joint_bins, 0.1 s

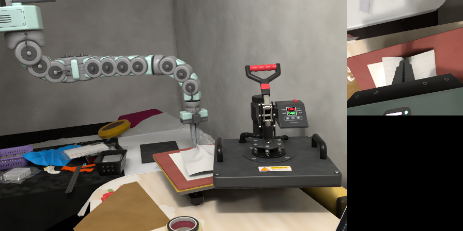R joints -14 30 19 -1 0 -29 -117, 757 -155 890, 0 0 -100, 100 6 0, 2. Torso joints 274. Base. Camera 399 -1591 1382, 18 95 -24, 98 -20 -8

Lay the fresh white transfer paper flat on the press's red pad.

129 128 127 128 129 129 128 12 128 128 128 128
